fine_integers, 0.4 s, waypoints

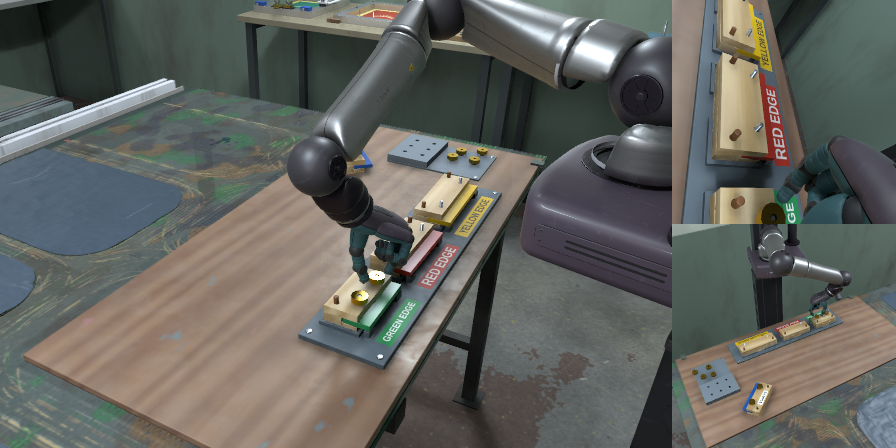R 353 155 66, 0 0 -100, -36 -93 0, 18, tips 15 24 124, 16 69 125, 6 44 64, -10 42 57, -22 41 52. Base. Camera -96 808 602, 55 -67 -50, -77 -64 1
35326,15468,6650,-30882,5739,-38,1755,1539,2405,12433,1564,6877,12524,639,4443,6433,-1029,4199,5718,-2203,4114,5240,0,0,0

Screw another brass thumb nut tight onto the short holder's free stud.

35243,15512,5784,-31352,-1798,-34,1787,1514,2340,12434,1583,6990,12524,642,4435,7059,-1029,4099,6318,-2200,4007,5784,-4,9,4
